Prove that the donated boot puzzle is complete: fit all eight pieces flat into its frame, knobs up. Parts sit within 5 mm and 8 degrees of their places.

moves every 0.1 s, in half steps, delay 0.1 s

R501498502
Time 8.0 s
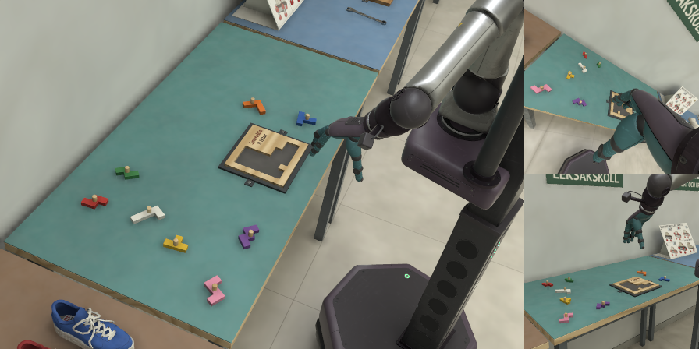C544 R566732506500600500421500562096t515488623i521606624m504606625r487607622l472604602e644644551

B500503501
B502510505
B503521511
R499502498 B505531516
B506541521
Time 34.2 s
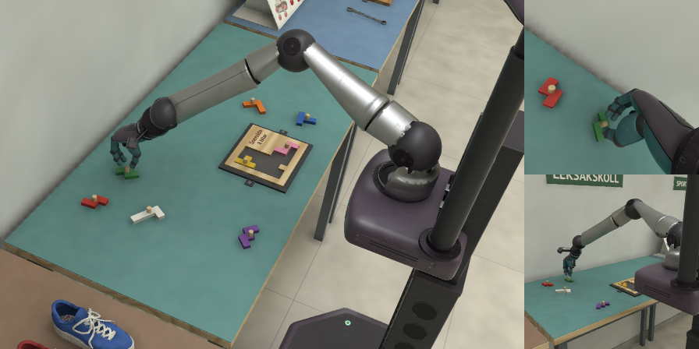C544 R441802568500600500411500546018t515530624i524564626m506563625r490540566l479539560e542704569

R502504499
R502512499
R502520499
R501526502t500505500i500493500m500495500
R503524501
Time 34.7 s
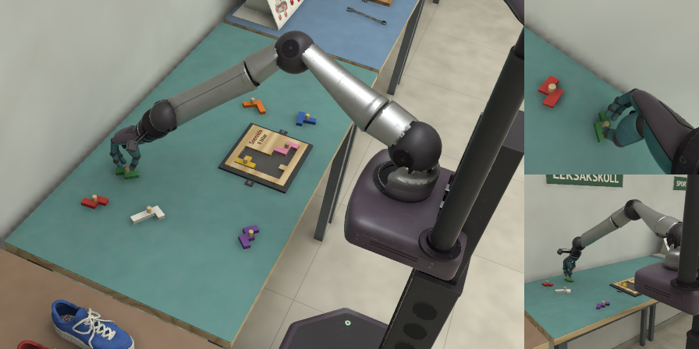C544 R441804568500600500411500546017t515531624i524563626m506563625r490540566l479539560e542705568

R503518501t500505500i500493499m500494500
Rt500504500i500493499m500494500
Rt500504500i500494500m500497500
Rt500501500i500497500
Rt500503499i499500499m500498498r500500499l500500499
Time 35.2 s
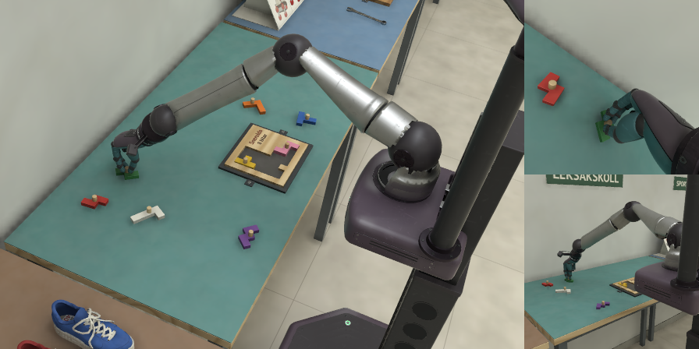C544 R441807568500600500411500546005t515535625i525553626m506557626r490540566l479539560e541707568

R503490501r500501498l500500498
R506476501
R519458504500504500500r500501498l500500498e519470511
R539446508500508500500
R570444516500516500500
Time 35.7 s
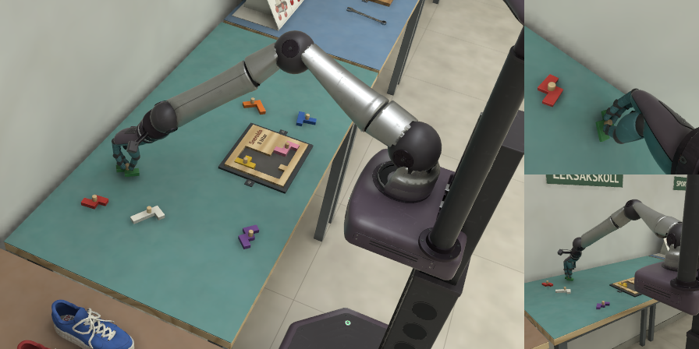C544 R442803568500600500412500547005t515535625i524555625m506557625r490541563l479539557e542705568

R597446525500522500500
R626458532500528500500e563406516
R643468535500532500500e570410516
R653480536500536500500e573420517
R657486538499536498500
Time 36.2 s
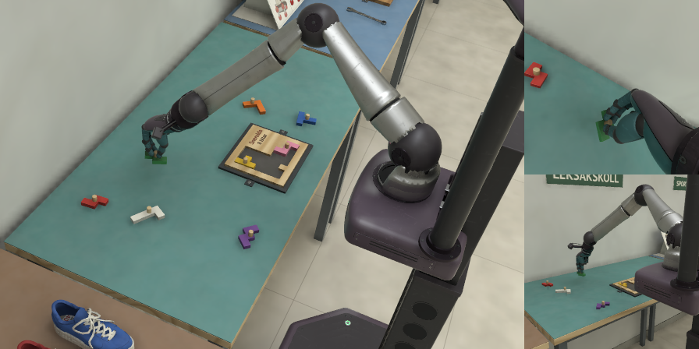C544 R463794573499600500421499561005t515535625i524555625m506557625r490541563l479539557e553688572

R657494538499536498500
R657498538499536498500
R657502538499536498500
R658504537499536498500
R658506537499536498500e570466516
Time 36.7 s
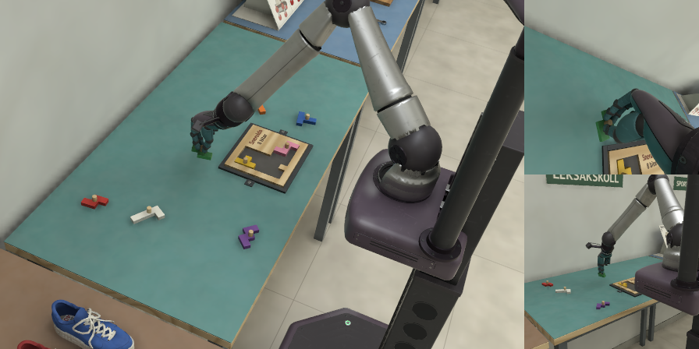C544 R494793581500600500438500579005t515535625i524555625m506557625r490541563l479539557e567675574

R656510537500536500500
R645512534500532500500
R628516531500530500500
R598516522499522498500
R569516514501516497500
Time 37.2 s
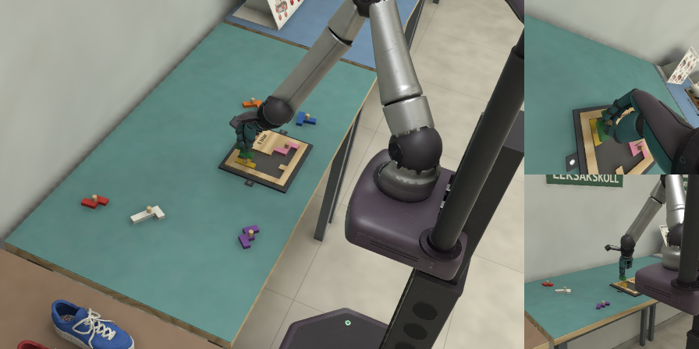C544 R522796588499600500458500591005t515535625i524555625m506557625r490541563l479539557e580669577

R539510508
hold
R507502500500502500500
hold
hold
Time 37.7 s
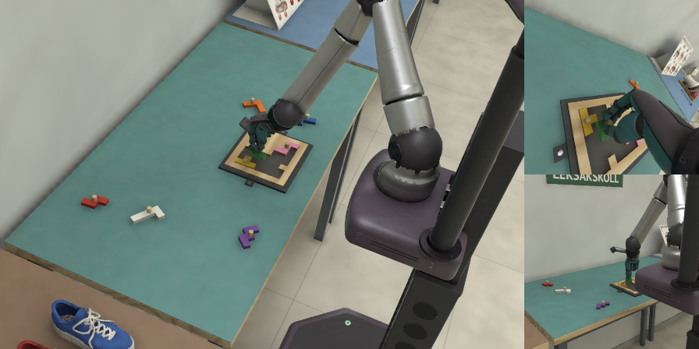C544 R529798590500600500462500593005t515535625i524555625m506557625r490541563l479539557e583669579

R502498499
hold
hold
R503498501
hold
R503498501
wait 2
R502500499500498500500
R500506500499496498500
R501510502
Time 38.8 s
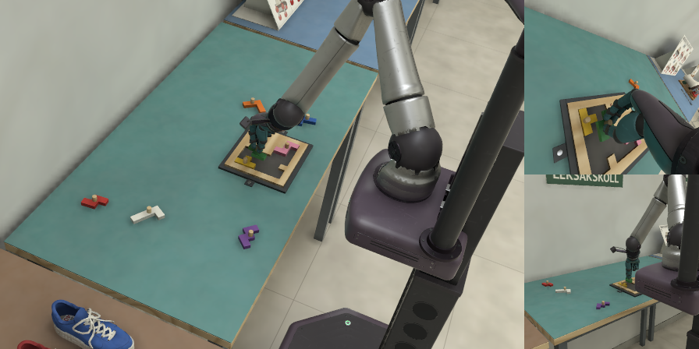C544 R529798590500600500462500593005t515535625i524555625m506557625r490541563l479539557e584669579

R501512502496494498500
R501512502496494498500
R501512502
R501514502
R500514500500498500500
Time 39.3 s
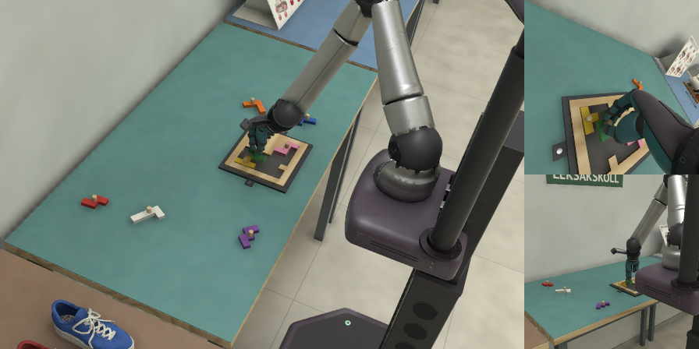C544 R529800590502600498459503591005t515535625i524555625m506557625r490541563l479539557e583671580

R502514499
R502514499
R502514499
R501514497
R501512497
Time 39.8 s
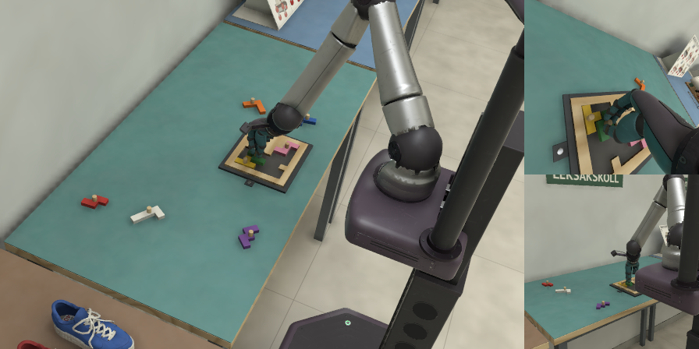C544 R529803590502600498458503591005t515535625i524555625m506557625r490541563l479539557e582673582

R501508497
R501506497
R501506497
hold
hold
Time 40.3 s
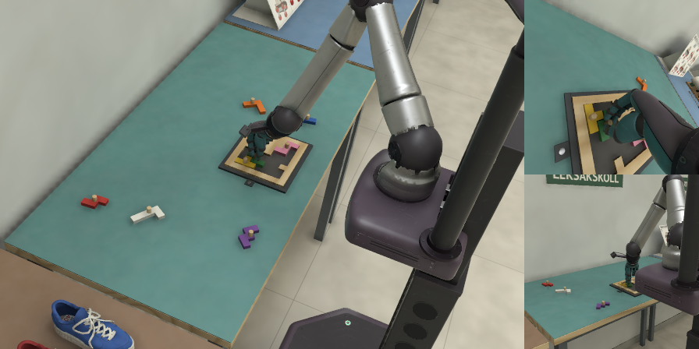C544 R529805590502600498458503591005t515535625i524555625m506557625r490541563l479539557e582675583

hold
hold
R500500500t500502499m500499500
Rt499500500i500499500m500499500
Rt500498500i500502500m500502500
R502496499t500496500i500505500m500505500
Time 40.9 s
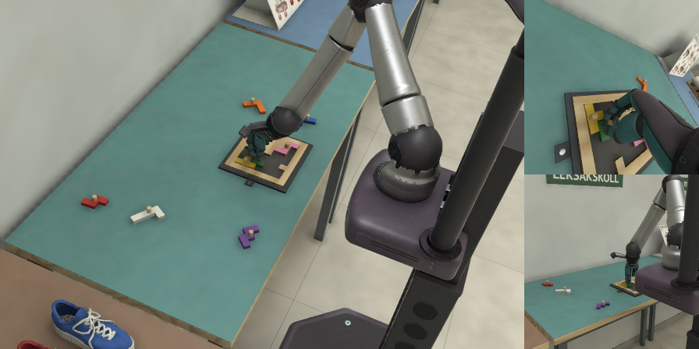C544 R528806590502600498458503591006t515535625i524555625m506557626r490541563l479539557e581676583

R502480499t500494500i500509500m500507500r500500501l500500501
R501464502500498500500t500496500i500507500m500505500r500500502l500500502
R501452516500492500500t500499500m500502500
R503450537500484500500i500501500
R500458569498470501500r500499501l500500501
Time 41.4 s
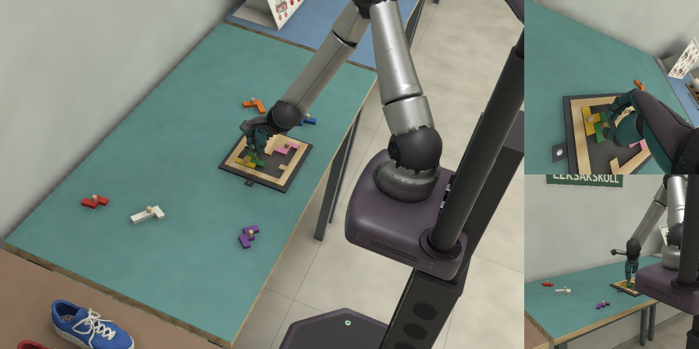C544 R528800591502600498456503590019t515530625i524563625m506564626r490541565l478539559e583672581

R499466601499456503500
R496476629499444503500
R497484648502434503500
R498490657502430503500
R498496661502428503500
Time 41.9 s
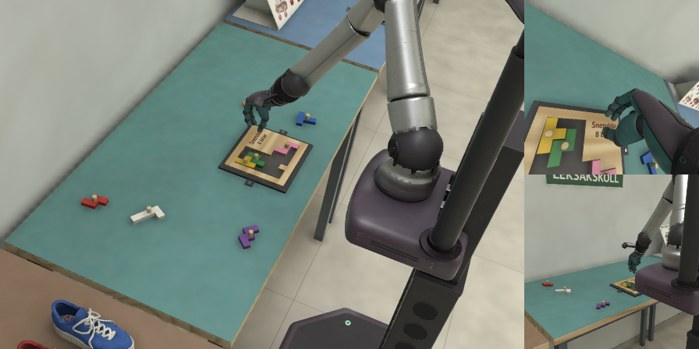C544 R527795613502600498429502571018t515530625i524563625m506564625r490540566l478539559e593668581

R498506661502428503500e488560544
R497514660502430503500e471582550
R497522648502434503500e460598552
R497526631501440502500e455606548
R501528600501454502500e457598540
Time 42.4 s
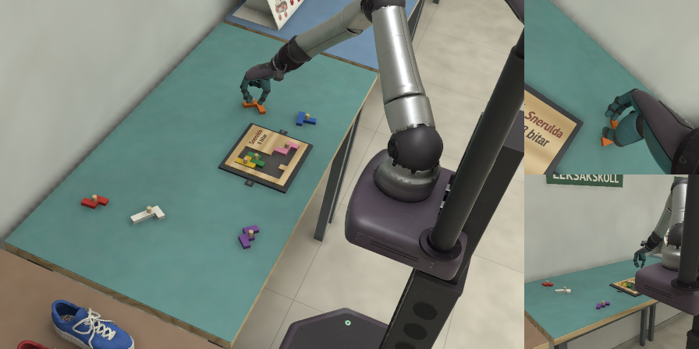C544 R526797645501600499405501530018t515530625i524563625m506564625r490540566l478539559e591680590

R501526571501466502500
R499518539501480502500
R499510517
hold
hold
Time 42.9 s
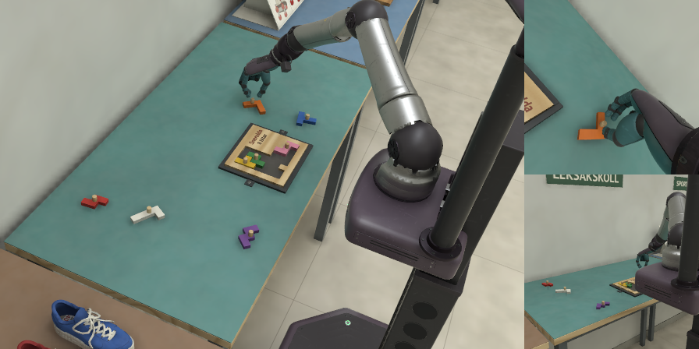C544 R526802657500600499401500511018t515530625i524563625m506564625r490540566l478539559e585695596

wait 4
R499496498
hold
hold
R501498497
hold
hold
R502504496
R502512496
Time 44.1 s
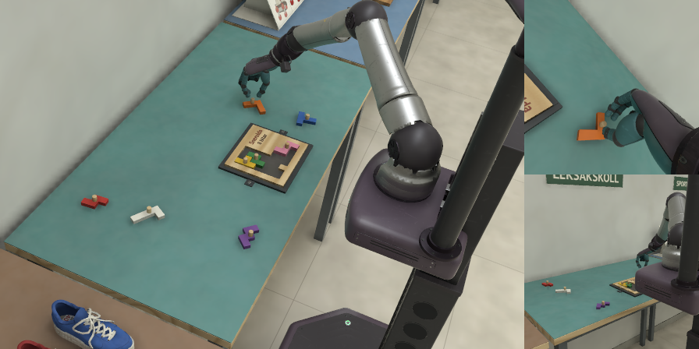C544 R526802657500600500401500511018t515530625i524563625m506564625r490540566l478539559e585696596

R502520496
R501524497t500506500i500495500m500495500
R501522497
R501518497t500506500i500495500m500494500
R501510497t500506500i500495500m500494500
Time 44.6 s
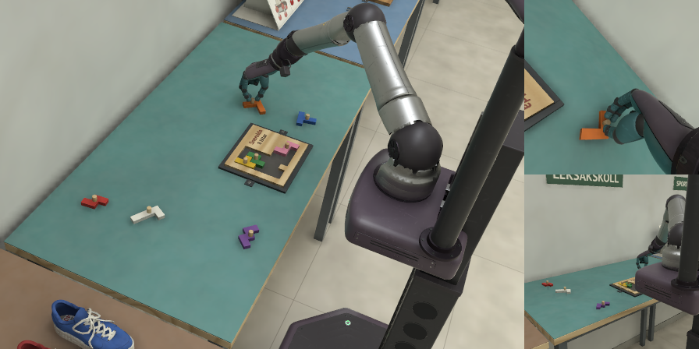C544 R526806657500600500401500511009t515535625i524559625m506559626r490540566l478539559e585698596

Rt500505500i500495500m500494500
Rt500503499i499499499m500499499
Rt501504498i499499499r500500499l501500499
R502490496r500500498l501500498
R501476494m500499499
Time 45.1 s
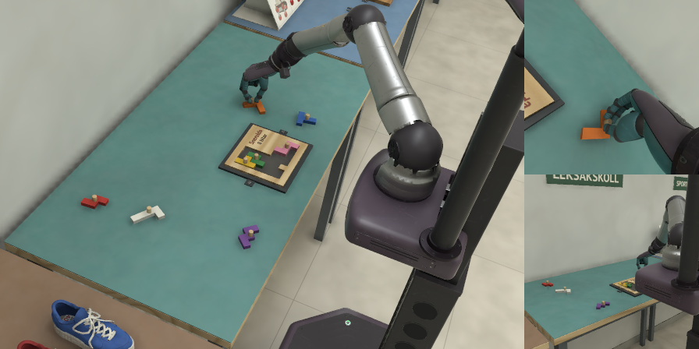C544 R526807657500600500401500511005t515537625i524558625m506557625r490540565l479539559e584699597

R500456481500494500500r500501498
R497444463500486500500
R495442434500474500500e512440478
R493448406500462500500e515438476
R491458381500452500500e510438472
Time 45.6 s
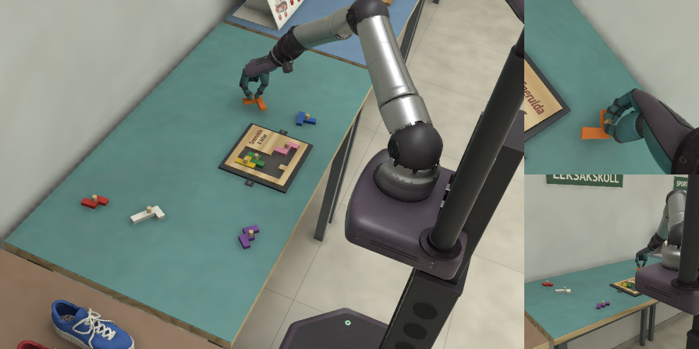C544 R525799651500600500400500503005t515537624i524558626m506557625r490541563l479539557e585692594

R490468365500446500500e493438464
R489480356500442500500
R488488350500442500500
R488498350500440500500
R489504352500442500500
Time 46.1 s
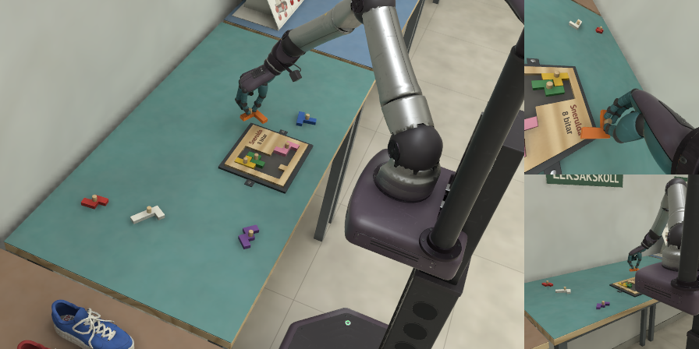C544 R523794624500600501406500466005t515537624i524558626m506557625r490541563l479539557e585680588

R491512362497444499500e464480471
R492514378497452499500
R493516406497462499500t500503499m500499500l500501499
R497514433500474500500
R499510462
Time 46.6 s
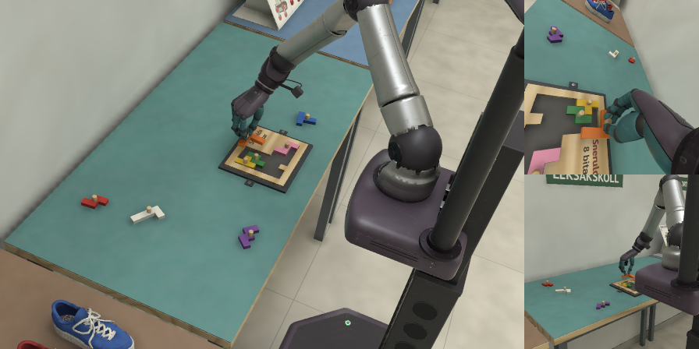C544 R521796600500600500423500437006t515537624i524558626m506557625r490541563l479540557e579676582

R502504482500494500500
R501500494
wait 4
R502500499
hold
hold
R503502501
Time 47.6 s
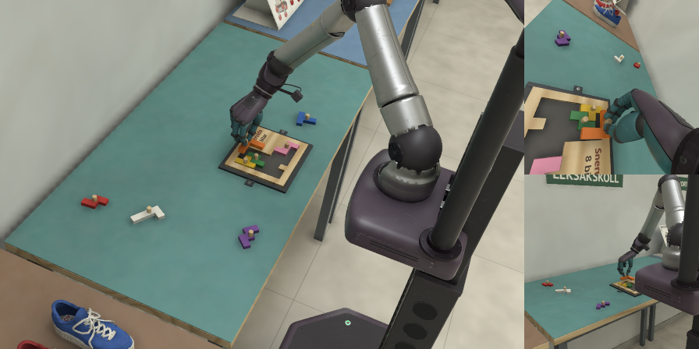C544 R521798597500600500425500433006t515537624i524558626m506557626r490541563l479540557e578676582

R503506501497500499500
R503510501496498501500
R503512501494498502500
R503512501494498502500
R503514501
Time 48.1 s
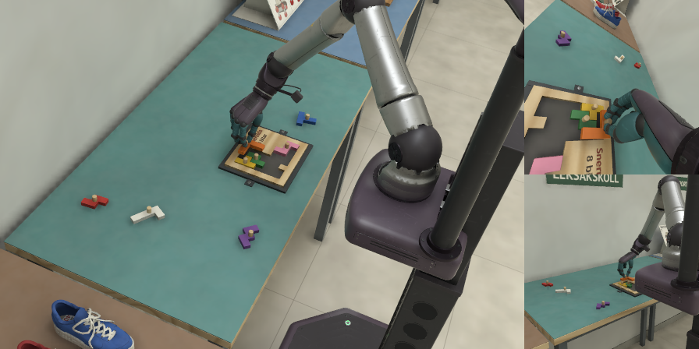C544 R521799597500600498426498433006t515537624i524558626m506557626r490541563l479540557e577678583

R500514500
R500514500
R502514499
R502514499
R502512499
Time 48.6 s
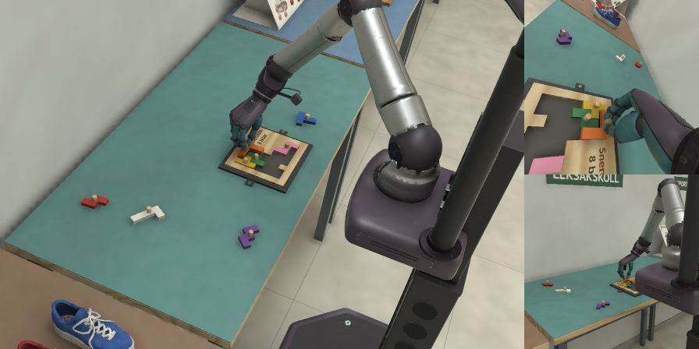C544 R521802597500600496426497433006t515537624i524558626m506557626r490541563l479540557e577681585

R502512499
R501510497
R501510497
R502508499
hold
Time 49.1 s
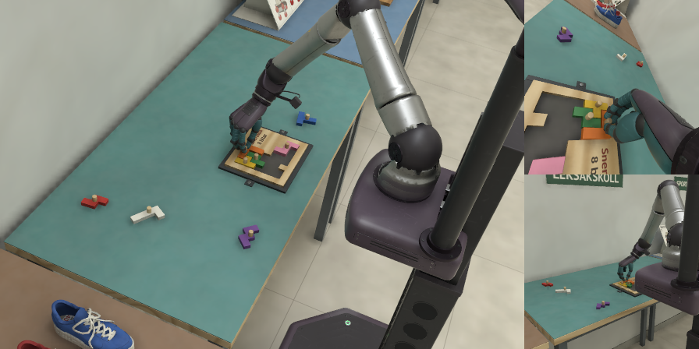C544 R521805597500600496426497433005t515538624i524558626m506557626r490541563l479540557e576682585

R503504501
R502502499
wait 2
Rt500502499
R501500497t500501500i500499500
Rt500499500i500501500m500501500
R502496499t500497500i500504500m500504500
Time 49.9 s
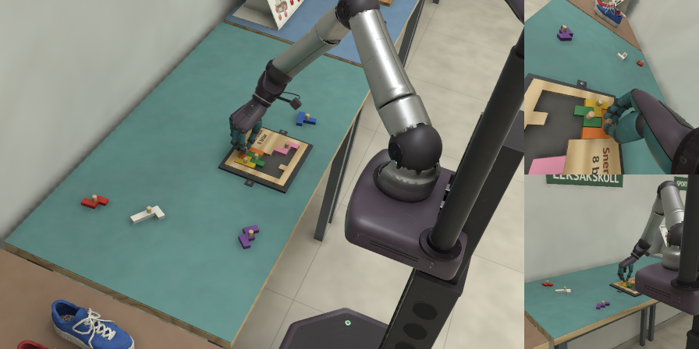C544 R521806597500600496426497433006t515536624i524558626m506557625r490541563l479540557e576683586

R502480499t500495500i500506500m500506500e508490497
R502464496t500495500m500506500r500500502l500500501
R502452482500502500500i500502500m500503500l500500502
R505452461l500499502
R506458429500506500500r500499502
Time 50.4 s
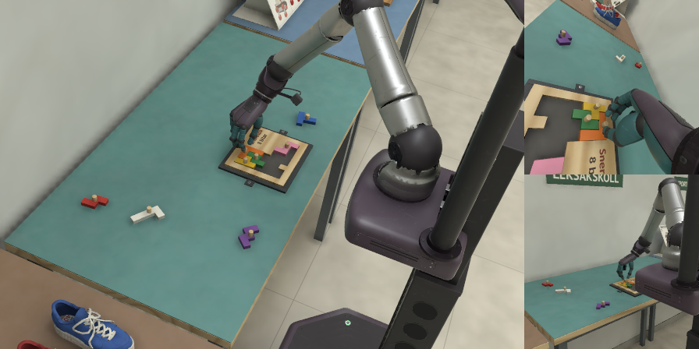C544 R521801596500600496426497433018t515531624i524564626m506563625r490541564l479540558e577680585

R508466399502508499500l500499501e517440460
R510476374502512499500e520442458
R513484355502514499500e521448462
R513490345502514499500e521458470
R514494343502514499500
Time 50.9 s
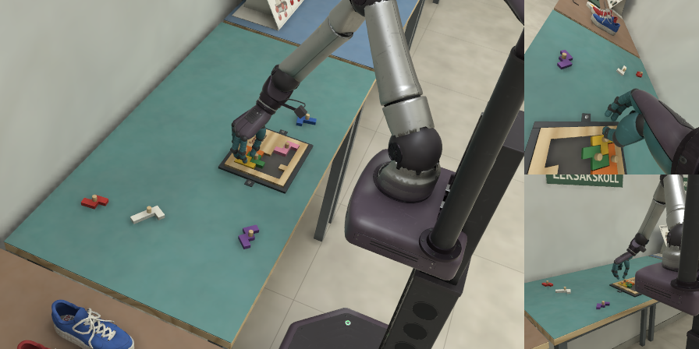C544 R522795574500600497421498438018t515531624i524564626m506563625r491540566l478539559e581669577

R516498341503514501500
R515500344503514501500
R515506356502512499500
R517512369501510497500e575614614
R516516382501508497500e577666636
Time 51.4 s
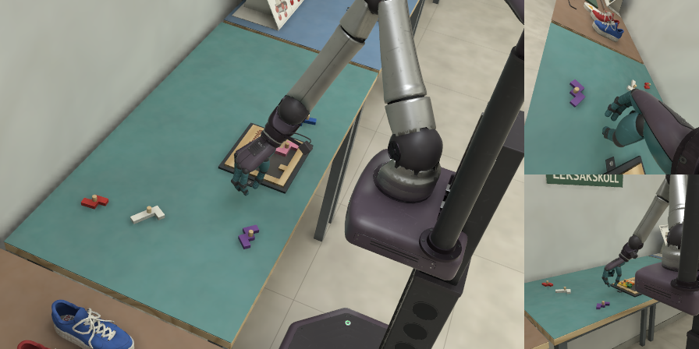C544 R524796544500600499416499446018t515531624i524564626m506563625r491540566l478539559e586667578

R512516387501510502500e562706631
R507516395502510503500e526708598
R503520410502510503500
R501522432502508503500
R503518460
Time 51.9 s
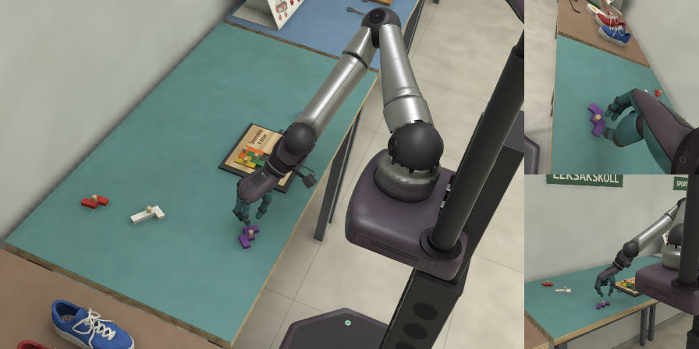C544 R527800523501600499413500451018t515531624i524564626m506563625r491540566l478539559e596702600

hold
hold
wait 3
R502500499
R502506499
R502514499
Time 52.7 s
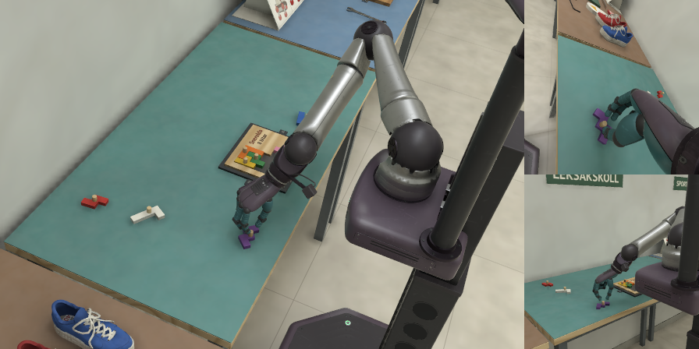C544 R527802519500600500412500452018t515531624i524564626m506563625r491540566l478539559e593712602

R502522499
R502526499t500505500i500494500m500495500
R502522499
R502518499t500505500i500493500m500495500
Rt500505500i500493500m500494500
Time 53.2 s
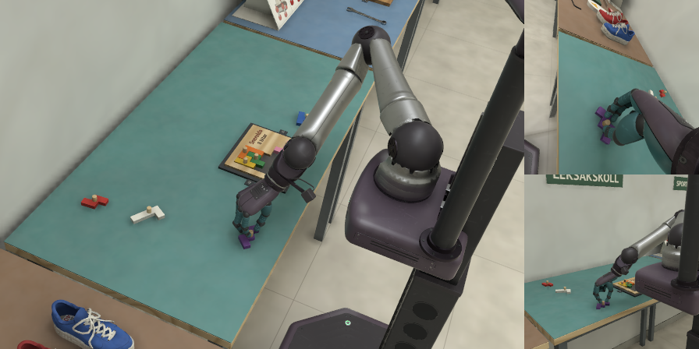C544 R527806519500600500412500452011t515534624i524559626m506560626r491540566l478539559e593717603

Rt500504500i500493500
Rt500502499i499497499m500499499
Rt501503498r499500499l500500499
R502490499r499501498l500501498
R503476501500502500500
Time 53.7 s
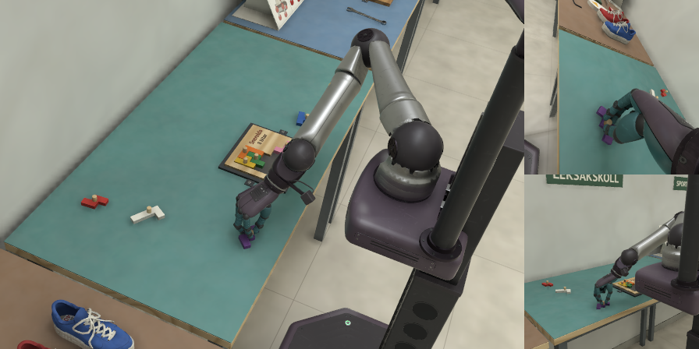C544 R527807519500600500412500452005t515536624i524555626m506557625r490540566l478539559e593718603

R505458516500506500500r500501498
R509448535500512500500
R515446567500520500500
R520450592500530500500
R527458618500538500500
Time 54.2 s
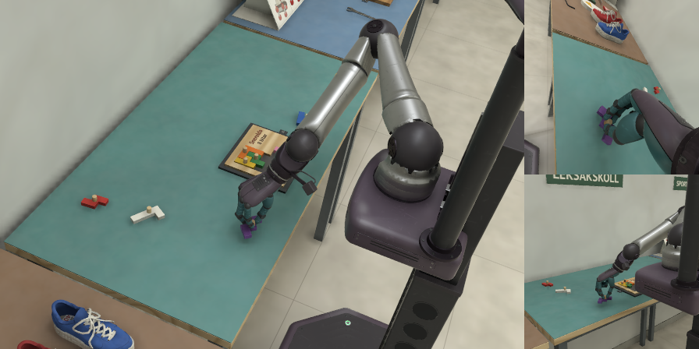C544 R527800524500600500410500457005t515536624i524556626m506557625r490541563l478540557e598710602

R530468633500544500500
R532478644500546500500
R533488648500548500500
R533494648500548500500e600458466
R534502650500548500500
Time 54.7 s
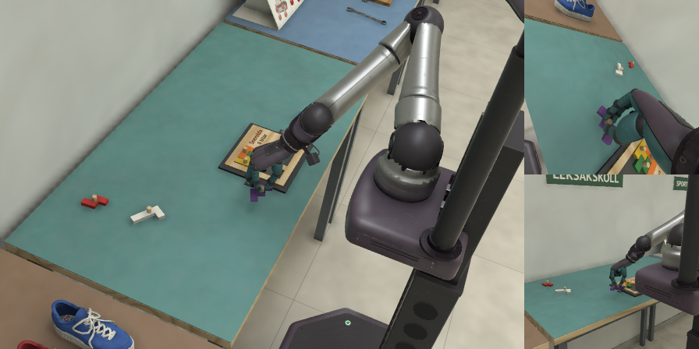C544 R533794550500600500401500484005t515536624i524556626m506557625r490541563l478540557e623697599

R533506648500548500500
R532510647500548500500
R529512639502544499500
R526514624502540499500t500502500m500499500r500500499l501500499
R521516594502530499500
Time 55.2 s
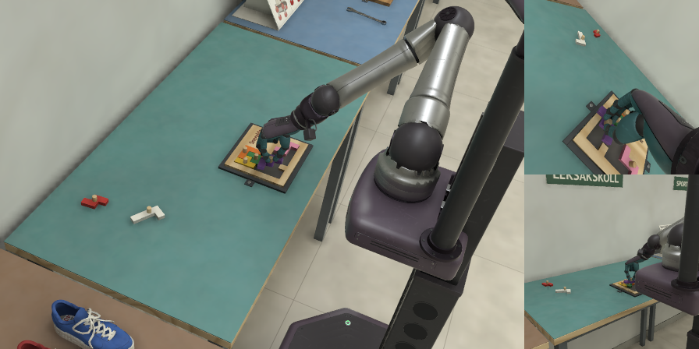C544 R539795579500600499401500517005t515536624i524556626m506557625r490541563l478540557e638693593

R514514565500522500500
R509510535
hold
hold
R500500500503500501500
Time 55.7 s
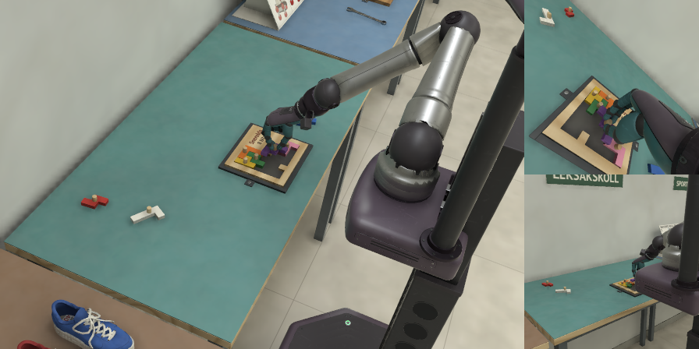C544 R542798593500600499405500532005t515536624i524556626m506557625r490541562l479540556e641695593

hold
hold
hold
hold
R501502497
R501506497502498499500
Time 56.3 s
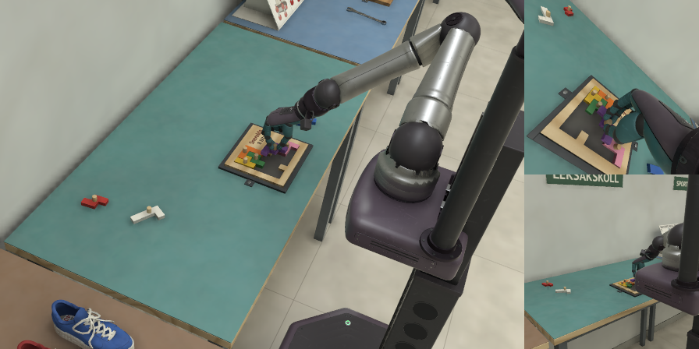C544 R542798593500600500405500532005t515536624i524556626m506557625r490541562l479540556e642696593

R501510497504496499500
R501512497504494499500
R501512497504494499500
R501514497
R499514498503496501500
